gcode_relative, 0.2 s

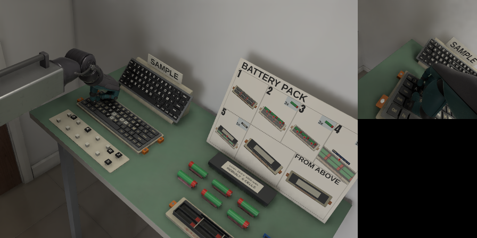R 819 154 5, -8 7 -99, 100 -5 -9, 4, tips 18 31 104, 18 65 105, 7 35 85, -8 31 77, -18 32 69. Base. Camera 216 -596 811, 61 42 -67, 66 -75 12

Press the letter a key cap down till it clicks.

G91 G1 X-7.1 Y0.8 Z1.7 A0.3 B3.3 C0.1 S4.4
M100 (middle) 0.0 0.5 1.0
M100 (ring) 0.0 -0.1 1.2
M100 (little) -0.2 -0.2 1.4
